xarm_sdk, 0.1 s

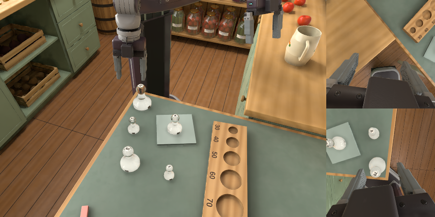R 272 -324 161, 16 -14 -98, -63 -78 0, 70. L 439 87 247, 41 -11 -91, -26 -97 0, 94. Camera 844 -586 657, -57 39 -73, 56 83 0
right.set_servo_cartesian([272.2, -324.1, 160.9, 179.8, -12.3, -38.8])
right.set_gripper_position(633)
left.set_servo_cartesian([439.2, 87.3, 246.5, -179.9, -24.8, -15.0])
left.set_gripper_position(850)

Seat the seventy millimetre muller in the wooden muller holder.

right.set_servo_cartesian([269.7, -316.8, 156.7, 179.6, -18.3, -46.3])
right.set_gripper_position(606)
left.set_servo_cartesian([439.5, 87.4, 246.5, -179.9, -24.8, -15.0])
